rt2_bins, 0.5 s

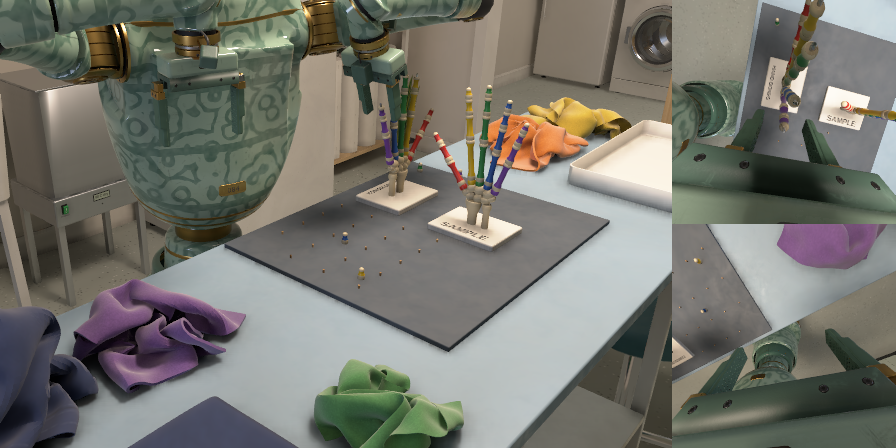R 381 -156 1040, 0 0 -100, 0 -100 0, 110. L 346 220 1011, -7 30 -95, 96 26 1, 54. Base. Camera 1374 -590 1391, -74 52 -43, 56 83 2

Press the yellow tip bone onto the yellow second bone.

0 128 128 128 128 128 128 0 128 125 171 128 128 128 129 128 128 128
